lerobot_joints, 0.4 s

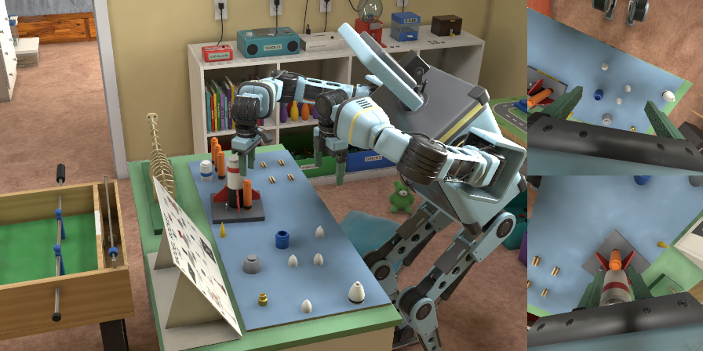R joints 136 34 -91 82 98 -97 100, 598 -210 179, 0 -1 -100, 79 62 -1, 43. L joints 148 21 -87 100 -67 97 -99, 455 45 261, 0 0 -100, 0 100 0, 110. Torso joints 279. Base. Camera 1272 1357 1096, -37 -79 -48, -91 42 0
{"right_j1.pos": 135.7, "right_j2.pos": 34.2, "right_j3.pos": -90.8, "right_j4.pos": 81.7, "right_j5.pos": 97.9, "right_j6.pos": -97.0, "right_j7.pos": 99.6, "right_grip.pos": 39, "left_j1.pos": 147.7, "left_j2.pos": 20.6, "left_j3.pos": -86.8, "left_j4.pos": 99.7, "left_j5.pos": -67.0, "left_j6.pos": 97.0, "left_j7.pos": -98.8, "left_grip.pos": 100, "t1.pos": 278.8, "forward.pos": 0.0, "left.pos": 0.0, "turn_left.pos": 0.0}

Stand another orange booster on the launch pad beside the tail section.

{"right_j1.pos": 140.6, "right_j2.pos": 37.7, "right_j3.pos": -87.3, "right_j4.pos": 77.5, "right_j5.pos": 99.7, "right_j6.pos": -105.3, "right_j7.pos": 78.4, "right_grip.pos": 39, "left_j1.pos": 147.8, "left_j2.pos": 20.5, "left_j3.pos": -86.8, "left_j4.pos": 99.6, "left_j5.pos": -66.9, "left_j6.pos": 97.1, "left_j7.pos": -98.9, "left_grip.pos": 100, "t1.pos": 277.6, "forward.pos": -0.1, "left.pos": 0.0, "turn_left.pos": 0.0}
